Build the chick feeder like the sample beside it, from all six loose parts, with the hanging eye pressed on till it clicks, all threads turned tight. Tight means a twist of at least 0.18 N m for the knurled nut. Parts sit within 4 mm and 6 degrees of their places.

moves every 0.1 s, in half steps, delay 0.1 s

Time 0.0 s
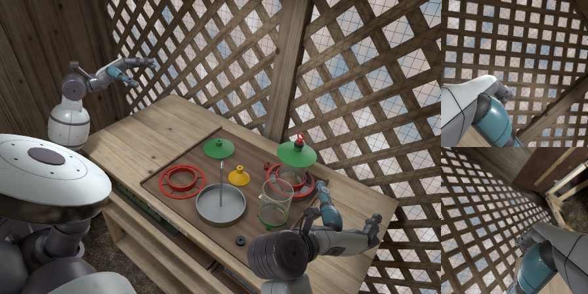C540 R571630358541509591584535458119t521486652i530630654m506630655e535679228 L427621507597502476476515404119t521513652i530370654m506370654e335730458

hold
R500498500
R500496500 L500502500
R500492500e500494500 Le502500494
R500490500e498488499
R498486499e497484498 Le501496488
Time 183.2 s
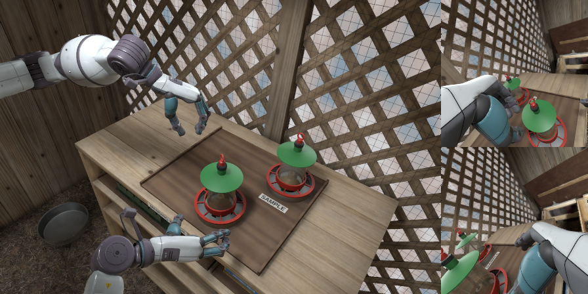C540 R486671371537547580591500458119t521486651i530628654m505630654e427667228 L477624424514598488402511482028t521466653i533418654m509417654e347608480

hold
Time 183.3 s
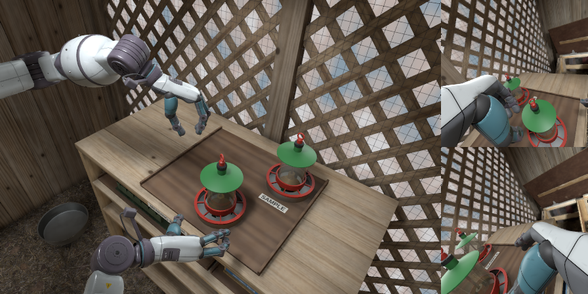C540 R486671371537547580591500458119t521486651i530628654m505630654e427667228 L477624424514598488402511482028t521466653i533418654m509417654e347608480

hold
hold
hold
hold
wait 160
done
